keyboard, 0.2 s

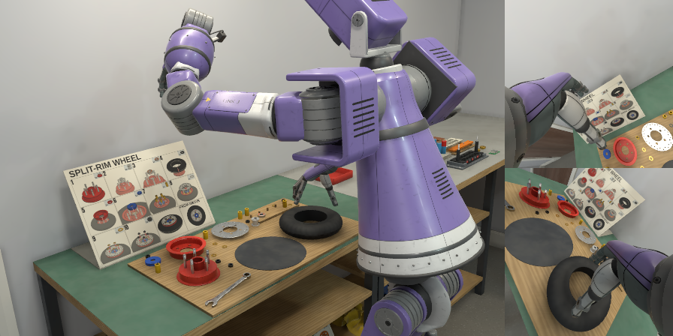R 166 595 1471, 0 100 0, -96 0 28, 96, tips 15 -12 123, 21 106 124, 4 106 125, -13 107 122. L -209 247 1450, -1 100 1, 70 2 -71, 96, tips 15 12 123, 21 -106 124, 4 -106 125, -13 -107 122. Base. Camera 709, -1 31 95, 100 5 0

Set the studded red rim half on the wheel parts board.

L> a24 f49 s13 i1 q1 j1
